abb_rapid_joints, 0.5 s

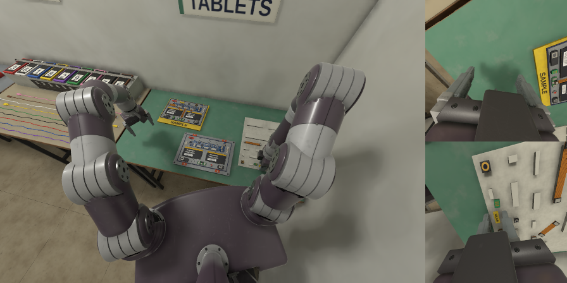R joints 35 9 39 128 -2 4 -97, 240 -313 26, 0 0 -100, 90 -44 0, 27. L joints 6 40 19 71 0 50 23, 546 242 87, 1 0 -100, 50 -87 1, 94. Torso joints 678. Base. Camera 10 -15 719, 51 -11 -85, -21 -98 0
T_ROB_R: MoveAbsJ [34.7,8.8,39.4,128.1,-1.6,3.8,-97.0], vmax, fine, tool0;
T_ROB_R: g_MoveTo 27.0;
T_ROB_L: MoveAbsJ [6.4,39.6,19.1,70.8,0.4,50.0,23.1], vmax, fine, tool0;
T_ROB_L: g_MoveTo 94.0;
Set_torso [678.1];
Set_base [0.0,0.0,0.0];

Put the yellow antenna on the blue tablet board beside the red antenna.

T_ROB_R: MoveAbsJ [34.6,8.2,39.1,128.4,-2.0,4.4,-96.1], vmax, fine, tool0;
T_ROB_R: g_MoveTo 6.0;
T_ROB_L: MoveAbsJ [6.5,39.6,19.1,70.9,0.4,49.9,23.1], vmax, fine, tool0;
